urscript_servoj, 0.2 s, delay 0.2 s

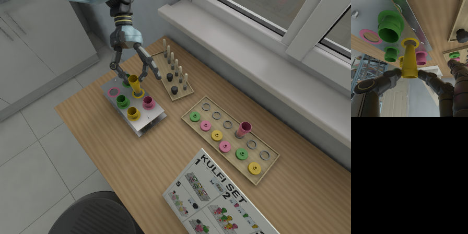R joints -27 75 -42 63 16 91 49, 742 -11 154, -61 -39 -69, 53 -85 1, 33, tips 0 -29 176, 30 95 176, 0 27 178, -30 97 176. Torso joints 624. Base. Camera 422 -352 689, 39 20 -90, 43 -90 -2
servoj([-0.4629, 1.3107, -0.7402, 1.1016, 0.2738, 1.5968, 0.8561])
rq_move(200)
set_thumb([0.000, -0.029, 0.176])
set_index([0.030, 0.095, 0.176])
set_middle([0.000, 0.027, 0.178])
set_ring([-0.030, 0.097, 0.176])
set_torso([0.624])
set_base([0.000, 0.000, 0.0000])

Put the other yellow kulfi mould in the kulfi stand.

servoj([-0.4469, 1.3746, -0.7148, 1.0644, 0.2916, 1.5642, 0.8851])
rq_move(225)
set_thumb([0.000, -0.018, 0.173])
set_index([0.030, 0.094, 0.176])
set_middle([0.000, 0.010, 0.173])
